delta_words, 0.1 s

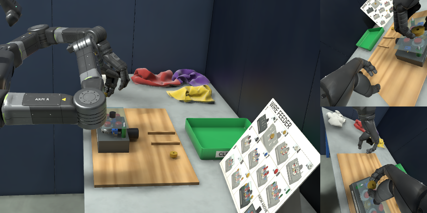R -167 589 1539, 0 100 -1, 66 1 75, 20, tips 15 30 124, 24 64 125, 7 64 125, -10 43 56, -22 42 51. L -139 619 1726, 0 100 0, -95 0 32, 31, tips 15 -24 125, 24 -70 126, 6 -70 125, -10 -40 66, -22 -39 59. Base. Camera 762, 3 38 93, 100 -8 0

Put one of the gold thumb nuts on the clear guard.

R left 7 down 20 away 16 ccw 6 close 14t502516495i499492498m500493497r500500500l500500500 L down 8 away 7 ccw 2 open 1t500500500i500500500m500500500l500499500 B500500500
